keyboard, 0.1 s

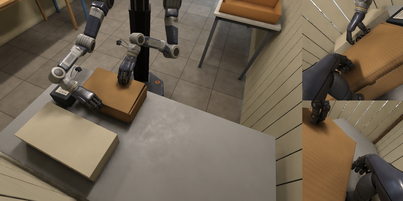R -280 771 520, 24 97 -11, 88 -26 -39, 59, tips 15 10 125, 21 84 126, 4 84 125, -12 84 121, -27 87 110. L -133 736 691, -8 98 -19, 39 21 90, 72, tips 15 -3 124, 21 -89 125, 4 -89 125, -12 -87 122, -28 -86 109. Base. Camera 1642, 3 81 59, 100 -4 0

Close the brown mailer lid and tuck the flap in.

L> f2 x2
